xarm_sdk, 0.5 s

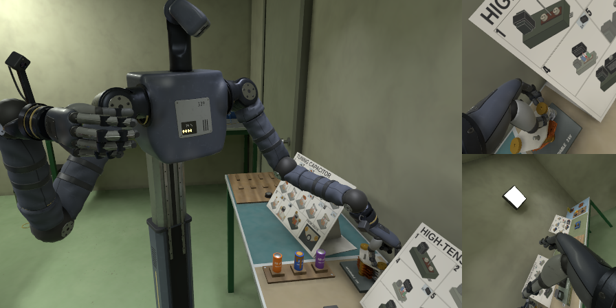R 422 -315 602, 32 95 -4, 95 -32 -1, 96, tips 15 -12 123, 21 106 124, 4 106 125, -13 107 122, -28 104 102. L 594 371 81, 0 -1 -100, -81 -58 1, 27, tips 16 -25 124, 23 -66 125, 6 -67 125, -9 -40 58, -22 -40 53. Base. Camera 939 -496 711, -75 58 -32, 62 79 0
right.set_servo_cartesian([422.4, -314.9, 602.1, -159.8, -87.7, 51.0])
right.set_gripper_position(850)
right.move_thumb(14.9, -12.0, 123.1)
right.move_index(21.1, 105.6, 124.2)
right.move_middle(3.9, 106.3, 125.3)
right.move_ring(-12.5, 106.7, 121.6)
right.move_little(-28.1, 104.4, 102.2)
left.set_servo_cartesian([593.7, 371.5, 81.0, 179.4, -0.3, -54.2])
left.set_gripper_position(236)
left.move_thumb(16.0, -24.8, 123.6)
left.move_index(22.7, -65.9, 124.7)
left.move_middle(6.2, -67.1, 124.7)
left.move_ring(-9.4, -39.8, 58.4)
left.move_little(-21.6, -39.5, 52.9)
base.move(0.0, 0.0, 0.0)

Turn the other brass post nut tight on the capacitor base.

right.set_servo_cartesian([423.3, -315.2, 601.8, -159.1, -87.7, 50.3])
left.set_servo_cartesian([594.3, 371.1, 81.8, 179.7, 0.1, 4.3])
left.set_gripper_position(132)
left.move_thumb(15.0, -26.8, 124.6)
left.move_index(23.7, -65.9, 124.8)
left.move_middle(6.2, -66.1, 125.3)
left.move_ring(-10.4, -39.8, 66.4)
left.move_little(-20.6, -39.5, 59.4)
